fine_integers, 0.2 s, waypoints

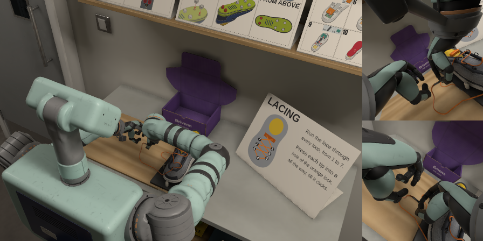R 472 124 116, -23 29 -93, 97 3 -23, 0, tips 15 32 90, 16 43 91, 6 38 53. L 476 163 141, 20 -33 -92, -97 7 -23, 3, tips 14 -28 90, 15 -51 92, 6 -36 62. Base. Camera -366 -492 1150, 66 37 -65, 49 -87 0
47238,12355,11596,-19594,-19564,-599,0,1498,3202,8971,1592,4336,9140,577,3796,5312,47628,16276,14100,20103,-22431,5875,306,1449,-2793,9021,1524,-5072,9192,551,-3646,6213,0,0,0

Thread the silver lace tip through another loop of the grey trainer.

47241,12433,11641,-19572,-19592,-698,0,1560,3571,8804,1694,3737,8741,576,3800,5309,47616,16353,14052,20295,-22345,5902,302,1523,-2799,9018,1545,-5128,9172,550,-3650,6228,25,-97,10
